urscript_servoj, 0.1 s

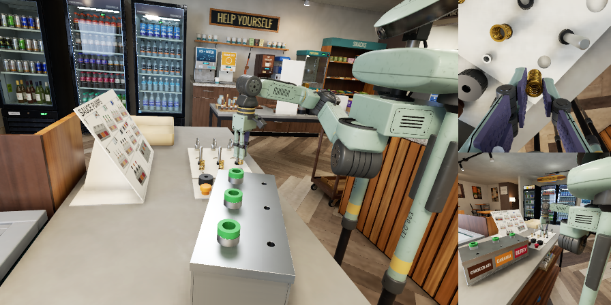R joints 98 105 -71 123 113 -97 69, 540 -202 83, 0 0 -100, -64 -77 0, 18. Torso joints 606. Base. Camera 607 688 397, -2 -94 -34, -100 -1 8
servoj([1.7017, 1.8318, -1.2331, 2.1405, 1.9720, -1.7001, 1.2097])
rq_move(218)
set_torso([0.606])
set_base([0.000, 0.000, 0.0000])

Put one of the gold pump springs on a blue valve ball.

servoj([1.6345, 1.8905, -1.1846, 2.1672, 2.0536, -1.6874, 1.3161])
rq_move(233)
